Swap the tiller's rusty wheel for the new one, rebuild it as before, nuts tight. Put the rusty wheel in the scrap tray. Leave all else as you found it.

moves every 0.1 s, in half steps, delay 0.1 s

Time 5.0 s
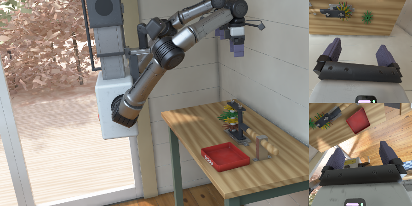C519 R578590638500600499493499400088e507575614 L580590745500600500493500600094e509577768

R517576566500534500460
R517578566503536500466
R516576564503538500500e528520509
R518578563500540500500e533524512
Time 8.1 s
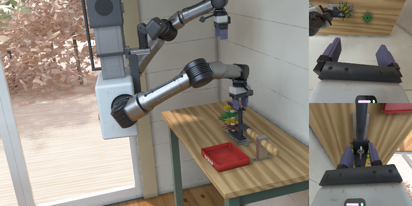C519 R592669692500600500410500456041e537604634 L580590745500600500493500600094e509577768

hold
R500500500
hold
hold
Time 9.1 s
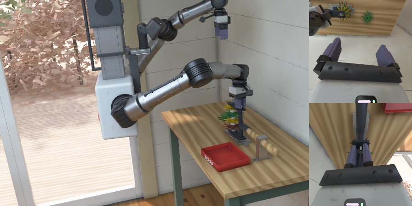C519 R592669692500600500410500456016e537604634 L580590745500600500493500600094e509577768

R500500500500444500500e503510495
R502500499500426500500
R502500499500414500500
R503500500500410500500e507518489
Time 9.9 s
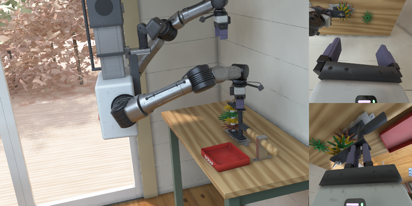C519 R591669692500600500486500401015e539610630 L580590745500600500493500600094e509577768

hold
hold
R498500501500500500500
hold
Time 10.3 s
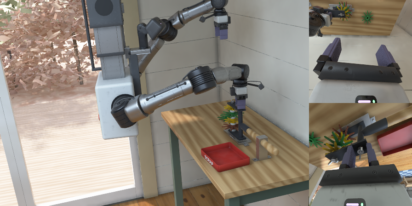C519 R592669692500600500499500400037e540611630 L580589745500600500493500600094e509577768

hold
hold
R492502496
R482502494
R470502491e489484480
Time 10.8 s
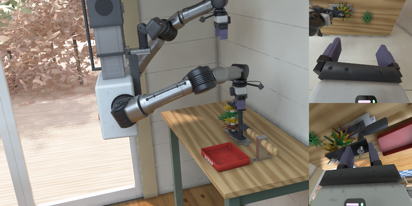C519 R591669692500600500499500400040e539610629 L580589745500600500493500600094e509577768

R464500488
R471498477
R482500465
R497500461
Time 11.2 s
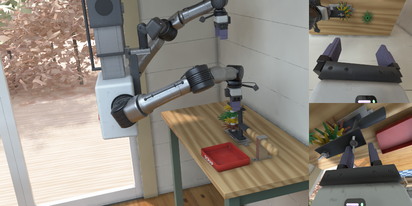C519 R584669688500600500499500400040e537607624 L580590745500600500493500600094e509577768

R511500463
R534500472
R553500486
R560500498
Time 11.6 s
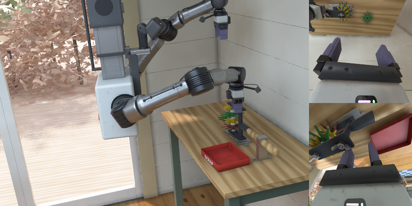C519 R587669681500600500499500400040e536609619 L580590745500600500493500600094e509577768

R559498506e517512543
R540500521
R522500534
R503500539
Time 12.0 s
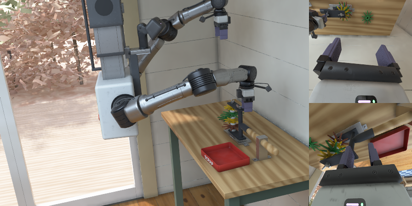C519 R598669683499600500499500400040e540612627 L580589745500600500493500600094e509577768

R487500538
R466500528
R449500513
R440500502
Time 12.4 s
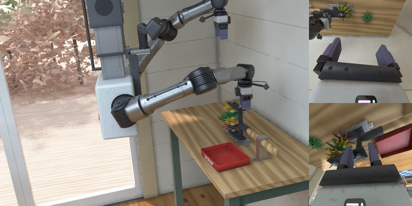C519 R596669690500600500499500400040e540612631 L580589745500600500493500600094e509577768

R441500497
R458500480
R478498466e485488466
R496500460
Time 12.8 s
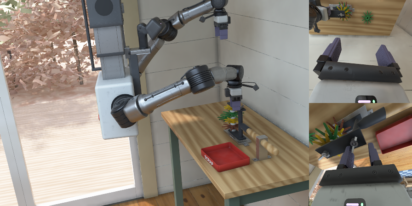C519 R584669689500600500499500400040e537608623 L580590745500600500493500600094e509577768

R513500462
R535500474
R554498487
R560498498
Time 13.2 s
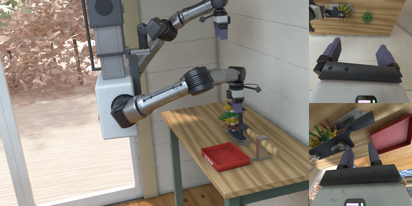C519 R587669681500600500499500400040e536608619 L580590745500600500493500600094e509577768

R559500503
R539500520
R520500535
R504500540e507496538
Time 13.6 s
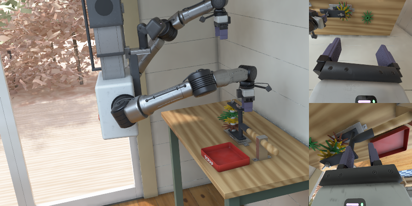C519 R598668682499600500499500400040e540613626 L580590745500600500493500600094e509577768

R490500539
R467500526
R448500512
R439500501
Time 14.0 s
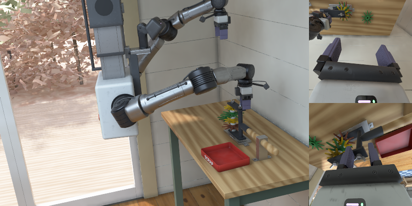C519 R596668690500600500499500400040e540611631 L580589745500600500493500600094e509577768

R439500495
R459498481
R479498468
R496500460e489494470
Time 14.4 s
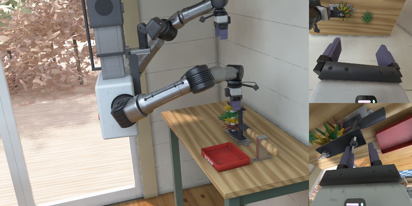C519 R585668689500600500499500400040e537608623 L580590745500600500493500600094e509577769

R511500460
R534500472
R552500488
R561498499
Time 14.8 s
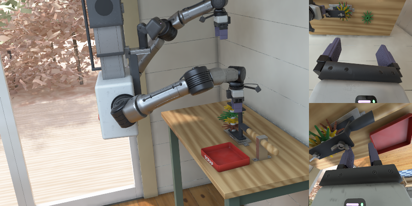C519 R587668681500600500499500400041e536608619 L580590745500600500493500600094e509577769

R559498503
R541500519
R522502534
R504500540
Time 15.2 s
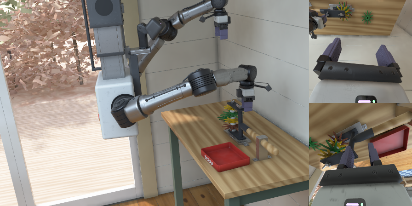C519 R598668682499600500499500400040e540612626 L580590745500600500493500600094e509577768

R489500540
R466500528e493480503
R447500514
R439500501
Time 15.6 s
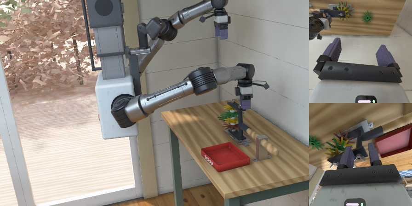C519 R596668690500600500499500400040e540611631 L580589745500600500493500600094e509577768

R439500495
R459498481
R479498468
R496500460
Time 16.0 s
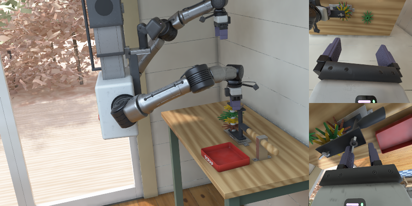C519 R584668689500600500499500400040e537607624 L580590745500600500493500600094e509577768

R513500462
R534500472
R552500488
R561500499
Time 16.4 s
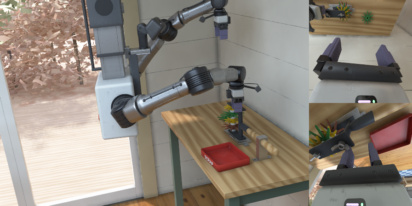C519 R587668681500600500499500400040e536608619 L580590745500600500493500600094e509577768

R559500503e517514540
R541500519
R522500534
R504498540
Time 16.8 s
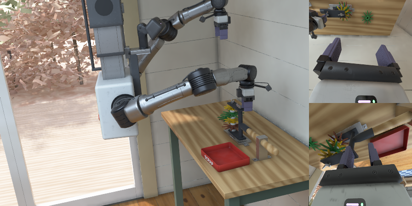C519 R598668682499600500499500400040e539612627 L580589745500600500493500600094e509577768

R487498538
R466500525
R452500511
R464500509
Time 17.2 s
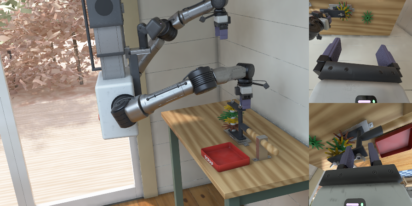C519 R596668690500600500499500400040e540611631 L580589745500600500493500600094e509577768

R486500514
R499500511
hold
hold
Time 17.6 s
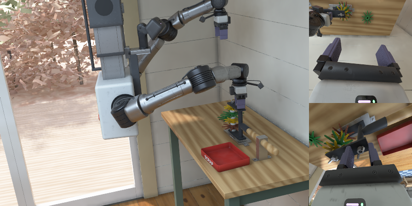C519 R591668692500600500499500400040e539610630 L580589745500600500493500600094e509577768

R500500500500500500460
hold
hold
hold
hold
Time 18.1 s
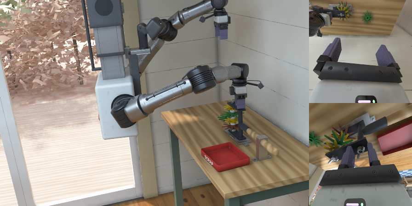C519 R591668692500600500499500400032e539610630 L580590745500600500493500600094e509577768

hold
hold
hold
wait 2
R500488500 L501518492500506500500
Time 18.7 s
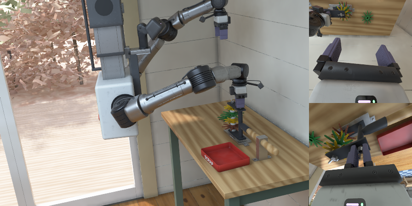C519 R591668692500600500499500400015e539610630 L580590745500600500493500600094e509577768

R499476498500502500500 L503538482500514500460e506508523
R485472494500506500500 L506562469500524500460e516520536
R467478491500510500500e482472478 L509580460500534500460
R442508483500516500500e480474462 L508592455500544500500
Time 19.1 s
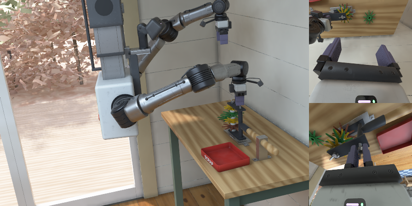C519 R590664691500600500497500400015e538608629 L581597741500600500503500600094e511579773

R426542475500524500500e480484450 L509596454500550500500
R419564473498528501500e483496450 L509598454498554501460
R423570475500532503500e486500460 L509598454498556501464
R427576477501532502500 L509596454499556498500
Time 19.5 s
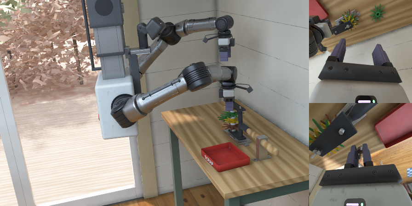C519 R575671687500600500480500402015e534604619 L583618731500600500539500592067e516584776

R428578478500532500500 L509596454499556498500
R431582479500532500500e503524475 L509598457500554500500e534544491
R440584479501530502500e511540476 L510598458500550500500e531544485
R451590483501528502500e518560478 L508594462500542500500e530544483
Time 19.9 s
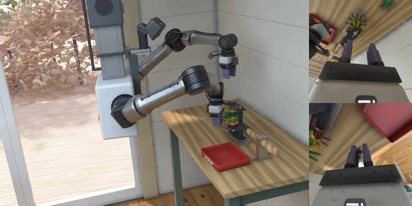C519 R560688682500600500457500410015e533606613 L585640721500600500574500567040e523594775

R460590489500524500500e521568485 L506584467500534500500e526544484
R478576495500514500500e517556496 L504564479500522500500e518532491
R492556496500508500500e514548499 L501542492500512500500
R500536500e510542497 L502520499
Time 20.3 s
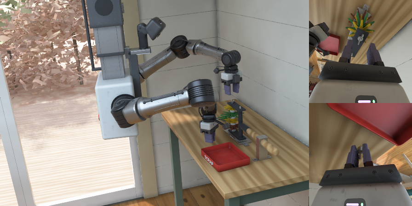C519 R551707679500600500443500418015e537619610 L586658714500600500589500546040e529603771

R500524500e506532495
R502512499e502514496
R502502499500500500525e500504500
Re500502500
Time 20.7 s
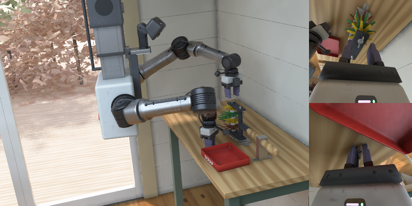C519 R551713679500600500441500419015e538626609 L586661714500600500590500544040e529604771

hold
hold
hold
hold
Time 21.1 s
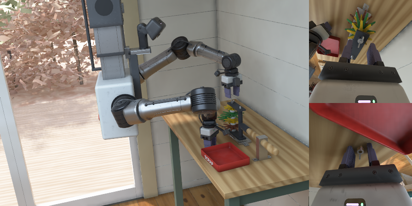C519 R551713679500600500441500419038e538626609 L586661714500600500590500544040e529604771

hold
hold
R501476502 L500520500
R501452502 L500538500499502498500
R500442500 L500538500499504498500
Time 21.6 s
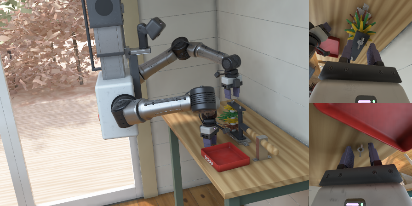C519 R551709679500600500441500419040e538625609 L586664714500600500590500544040e530605771

R499448498 L500528500
R500466500 L500516500
hold
hold
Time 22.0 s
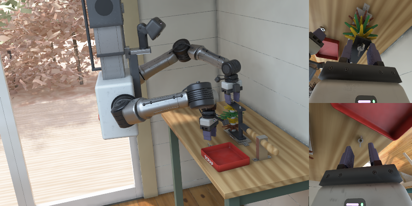C519 R551700679500600500441500419040e535619606 L586669714500600500591500542040e531608772

L500500500500500500460
hold
hold
hold
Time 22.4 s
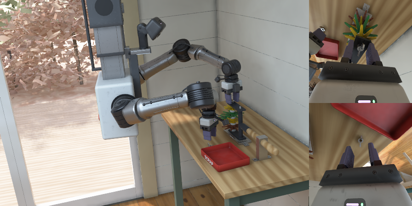C519 R551700679500600500441500419040e535619606 L586669714500600500591500542031e531608773

hold
hold
hold
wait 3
L500500500500474500500e498492494
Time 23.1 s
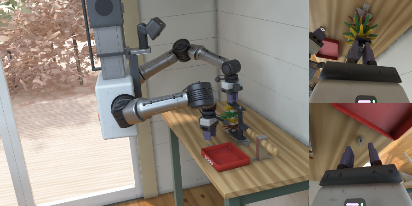C519 R551700679500600500441500419040e535619607 L586669714500600500591500542015e531608773

L500500500500444500500
L500500500500426500500e493482488
L500500500500416500500
L500500500498412501500
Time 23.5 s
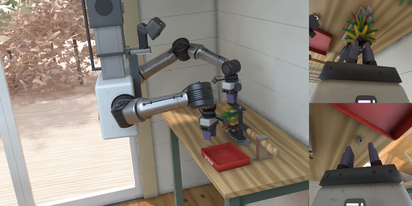C519 R551700679500600500441500419040e535619607 L586669714500600500570500571015e530605771

L500500500498414501500e499498498
L500500500500428500500
L500500500500446500525e503510507
L500500500500472500500
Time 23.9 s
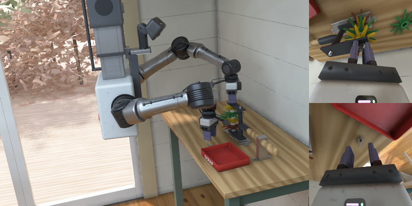C519 R551700679500600500441500419040e535620607 L586669714500600500516500599015e529604770

hold
hold
hold
hold
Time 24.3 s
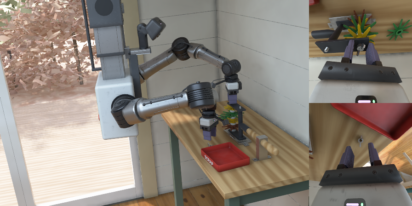C519 R551700679500600500441500419040e535620606 L586669714501600500504500600038e530605770

hold
hold
L508500504
L518500506
L529500507
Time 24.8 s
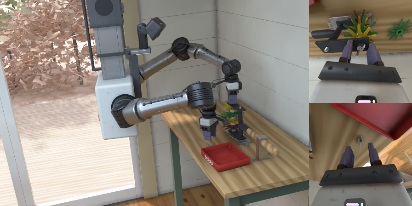C519 R551700679500600500441500419040e535620606 L587669714501600500504500600040e530605770

L534500511
L530500522
L521498532
L505500537
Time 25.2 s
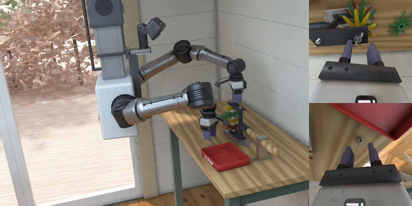C519 R551700679500600500441500419040e535620606 L593669717500600500504500600040e532609769

L489500540500498500500
L467500529e483474539
L449500513
L440498502
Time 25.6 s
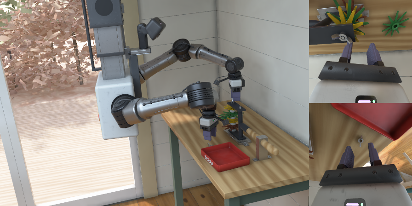C519 R551700679500600500441500419040e535619606 L591669724500600500503500600040e530607776

L439500498
L456500484
L478498469
L496500460e506498467
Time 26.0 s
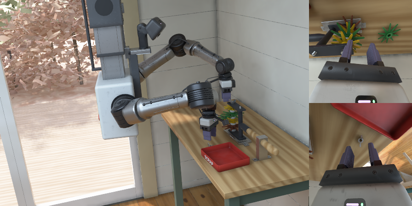C519 R551700679500600500441500419040e535619606 L580669723501600500503500600040e526602782

L511500460e510504461
L533500471e515516462
L551500484e518526465
R500500500 L560500495e519532466
